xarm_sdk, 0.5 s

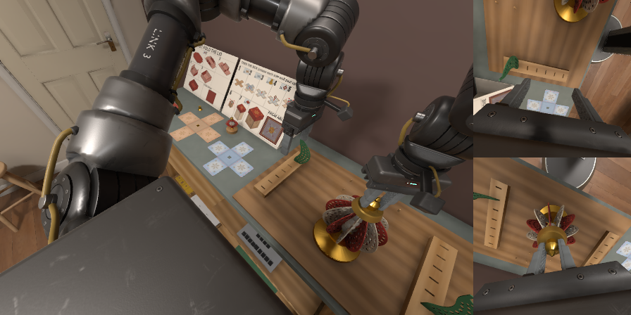R 470 -5 231, 0 0 -100, -56 83 0, 24. L 499 224 243, 0 0 -100, -100 4 0, 82. Base. Camera 106 58 594, 48 50 -72, 72 -69 0
right.set_servo_cartesian([469.9, -5.2, 231.0, -179.9, 0.2, -146.2])
right.set_gripper_position(188)
left.set_servo_cartesian([499.0, 224.2, 242.7, 180.0, 0.2, -92.3])
left.set_gripper_position(636)
base.move(0.0, 0.0, 0.0)

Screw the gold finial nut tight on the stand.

right.set_servo_cartesian([469.9, -5.3, 229.5, -179.9, 0.2, -139.3])
right.set_gripper_position(306)
left.set_servo_cartesian([499.2, 224.1, 242.8, 180.0, 0.2, -92.3])
